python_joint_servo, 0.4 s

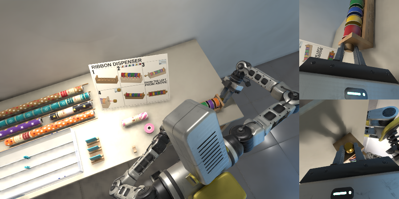R joints 59 92 -75 93 -50 92 106, 284 -406 63, -25 64 -73, -87 18 45, 29. L joints 24 25 -68 125 8 -38 134, 336 -116 59, 46 -85 -27, -40 8 -91, 28. Torso joints 338. Base. Camera 33 197 1145, 40 -21 -90, -53 -85 -4
right.servo_j([1.033, 1.614, -1.304, 1.620, -0.870, 1.610, 1.847])
right.gripper.move(0.029)
left.servo_j([0.426, 0.434, -1.181, 2.185, 0.132, -0.662, 2.342])
left.gripper.move(0.028)
torso.move(0.338)
base.move(0.000, 0.000, 0.000)

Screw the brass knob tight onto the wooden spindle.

right.servo_j([1.008, 1.345, -1.313, 1.277, -0.812, 1.999, 2.056])
right.gripper.move(0.001)
left.servo_j([0.422, 0.435, -1.176, 2.187, 0.127, -0.660, 2.344])
left.gripper.move(0.018)
